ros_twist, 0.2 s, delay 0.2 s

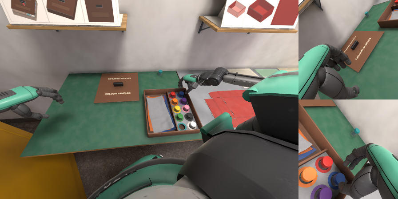R 367 -464 107, 7 -4 -100, 100 -1 7, 35, tips 14 22 124, 24 71 125, 7 72 125, -10 41 66, -22 39 59. L 455 163 227, 13 -20 -97, -54 81 -24, 50, tips 15 -14 124, 21 -79 126, 4 -79 125, -13 -79 122, -28 -82 109. Base. Head -30 48. Camera 108 -39 560, 51 -33 -79, -50 -87 5

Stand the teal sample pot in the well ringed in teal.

right_twist: {linear: {x: 0.156, y: -0.014, z: 0.021}, angular: {x: -0.03, y: -0.05, z: 0.03}}
right_gripper: {position: 0.037}
right_thumb: {thumb_x: 0.004, thumb_y: -0.005, thumb_z: 0.000}
right_index: {index_x: 0.000, index_y: 0.000, index_z: 0.000}
right_middle: {middle_x: 0.000, middle_y: 0.000, middle_z: 0.000}
right_ring: {ring_x: 0.000, ring_y: 0.000, ring_z: 0.000}
right_little: {little_x: 0.000, little_y: 0.000, little_z: 0.000}
left_twist: {linear: {x: 0.000, y: 0.000, z: 0.000}, angular: {x: 0.00, y: 0.00, z: 0.00}}
left_gripper: {position: 0.050}
left_thumb: {thumb_x: 0.000, thumb_y: 0.000, thumb_z: 0.000}
left_index: {index_x: 0.000, index_y: 0.000, index_z: 0.000}
left_middle: {middle_x: 0.000, middle_y: 0.000, middle_z: 0.000}
left_ring: {ring_x: 0.000, ring_y: 0.000, ring_z: 0.000}
left_little: {little_x: 0.000, little_y: 0.000, little_z: 0.000}
cmd_vel: {linear: {x: 0.000, y: 0.000}, angular: {z: 0.00}}
head: {pan: 0.00, tilt: 0.00}
